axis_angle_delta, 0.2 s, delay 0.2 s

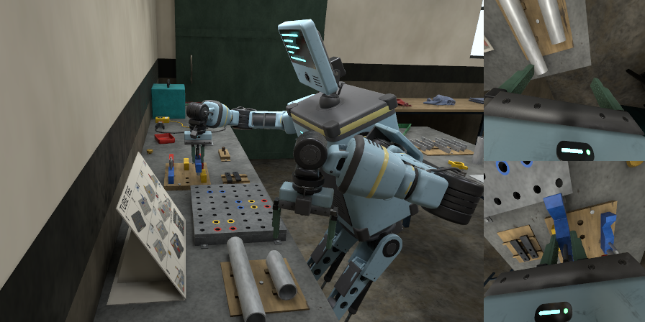R 497 -345 132, 0 0 -100, 99 -12 0, 24. L 392 466 214, 0 0 -100, -82 57 0, 110. Base. Camera 742 1139 649, -27 -91 -33, -96 27 4

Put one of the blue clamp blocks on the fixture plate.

right position: -4.1 9.0 1.2; rotation: 0.65 0.36 0.68 0.7; gripper: 0.0
left position: 0.0 0.0 0.0
base: 0.0 0.0 0.0
